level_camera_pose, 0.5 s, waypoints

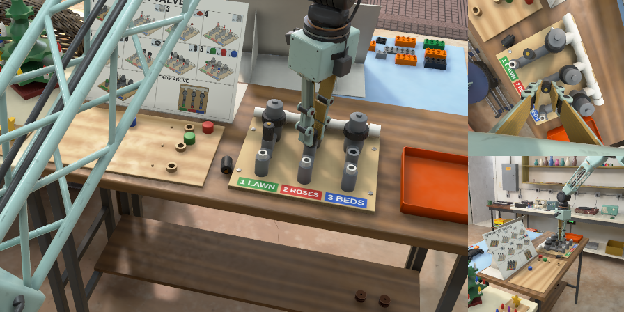R 190 759 1018, 0 100 0, 73 0 68, 23. Base. Camera 1662, 2 63 77, 100 -3 0
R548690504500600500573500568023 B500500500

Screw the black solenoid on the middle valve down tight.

R548690504500600500600500493018
